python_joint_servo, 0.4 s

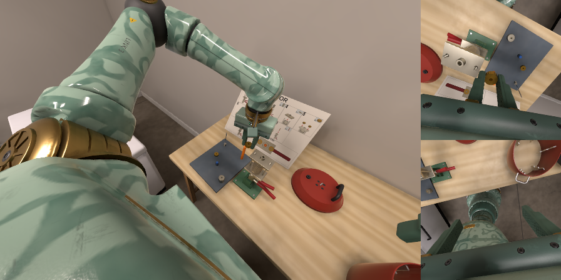R joints 145 42 -105 129 161 -101 111, 305 -149 429, 0 0 -100, 0 -100 0, 110. L joints 123 40 -125 114 123 -77 99, 435 186 250, 2 -2 -100, -20 98 -2, 21. Torso joints 348. Base. Camera 117 56 623, 47 47 -75, 71 -70 0
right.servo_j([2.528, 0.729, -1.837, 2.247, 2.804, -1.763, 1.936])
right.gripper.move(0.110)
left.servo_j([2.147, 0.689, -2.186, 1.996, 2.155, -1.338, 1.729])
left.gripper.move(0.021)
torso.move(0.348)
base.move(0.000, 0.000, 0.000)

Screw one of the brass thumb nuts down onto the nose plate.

right.servo_j([2.530, 0.731, -1.836, 2.247, 2.805, -1.763, 1.936])
left.servo_j([2.240, 0.577, -2.254, 1.970, 2.230, -1.288, 2.497])
left.gripper.move(0.013)
